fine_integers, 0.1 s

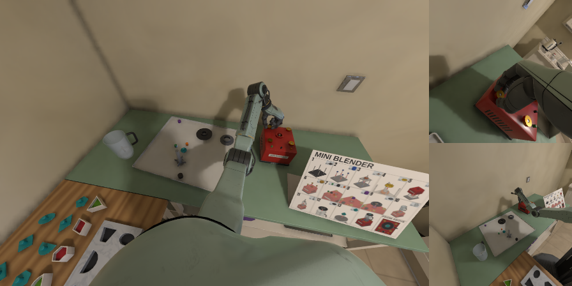R 495 -615 144, 0 -1 -100, -47 -88 0, 14, tips 12 42 147, 32 72 149, 8 77 151, -14 52 67. Base. Head -29 49. Camera 100 -38 713, 57 -31 -76, -48 -88 0
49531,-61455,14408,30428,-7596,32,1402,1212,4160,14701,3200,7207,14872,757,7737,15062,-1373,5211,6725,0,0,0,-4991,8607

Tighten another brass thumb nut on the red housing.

49210,-61353,14465,30405,-7866,-11,1463,1225,4067,14701,3198,7293,14878,769,7821,15059,-1371,5220,6728,-1,0,-3,-4989,8607
